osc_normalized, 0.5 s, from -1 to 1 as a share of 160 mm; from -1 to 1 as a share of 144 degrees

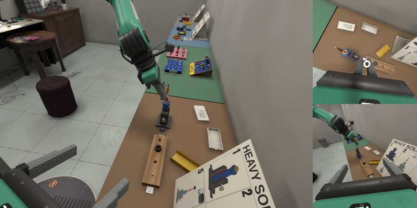R 484 -97 316, 40 87 -30, 91 -41 4, 110. L 571 272 228, 48 6 -88, 14 -99 0, 12. Camera 591 -228 564, -7 79 -61, 99 13 5

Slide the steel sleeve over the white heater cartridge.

[-0.001, 0.002, 0.000, 0.000, 0.000, 0.000, -1.00, -0.082, 0.473, 0.162, 0.001, 0.001, 0.029, 1.00]
